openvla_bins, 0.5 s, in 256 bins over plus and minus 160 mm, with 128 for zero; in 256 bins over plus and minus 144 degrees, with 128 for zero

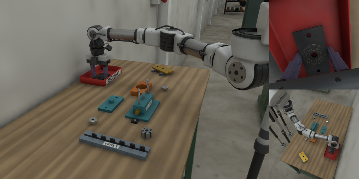R -180 -67 1117, 2 90 43, 92 15 -36, 60. Base. Camera 1316, -2 -90 -43

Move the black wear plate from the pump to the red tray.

128 129 129 128 128 128 167 128 128 128
